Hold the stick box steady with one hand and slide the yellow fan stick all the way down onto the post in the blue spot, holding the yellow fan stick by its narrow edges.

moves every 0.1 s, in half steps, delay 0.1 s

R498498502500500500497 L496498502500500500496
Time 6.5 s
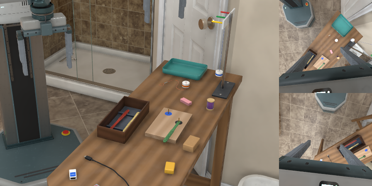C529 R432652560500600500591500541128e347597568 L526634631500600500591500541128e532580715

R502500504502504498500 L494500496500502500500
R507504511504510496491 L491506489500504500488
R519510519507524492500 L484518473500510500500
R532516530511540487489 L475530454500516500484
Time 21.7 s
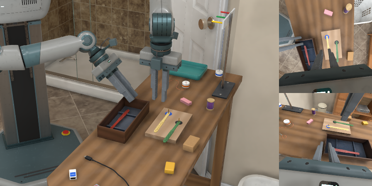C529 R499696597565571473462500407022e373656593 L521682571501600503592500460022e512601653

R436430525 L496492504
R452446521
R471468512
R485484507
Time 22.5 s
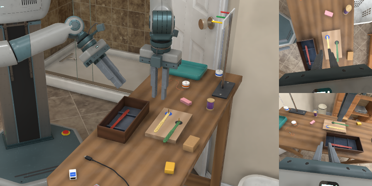C529 R489685600565571473462500407022e367654588 L521681571501600503592500461022e513600653

hold
hold
hold
hold
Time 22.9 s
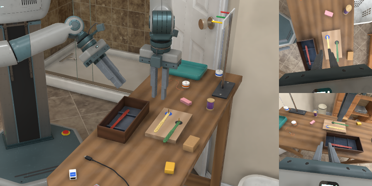C529 R489685600565571473462500407022e367654588 L521681571501600503592500460022e513600653

hold
hold
hold
hold
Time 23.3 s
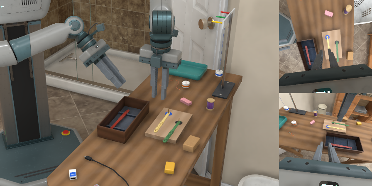C529 R489685600565571473462500407022e367654588 L521681571501600503592500460022e513600653

done
